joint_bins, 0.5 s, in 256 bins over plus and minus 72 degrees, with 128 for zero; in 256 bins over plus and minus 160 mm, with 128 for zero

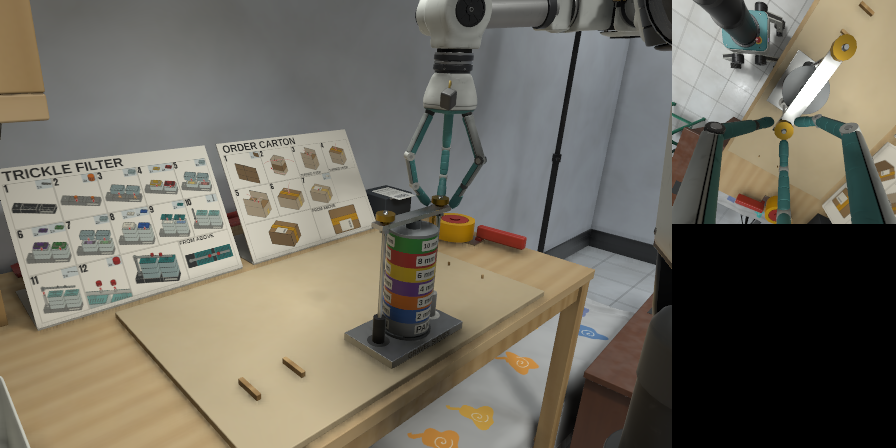R joints 69 98 -72 131 -90 86 -120, 279 -368 1071, 0 0 -100, 90 -44 0, 36, tips 0 -24 200, 21 12 199, -21 12 200. Torso joints 483. Base. Camera 204 441 1301, 29 -90 -33, -95 -31 2

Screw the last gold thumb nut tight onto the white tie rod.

133 128 124 128 128 128 74 17 128 135 127 122 125 128 135 124 127 128 128 128 128
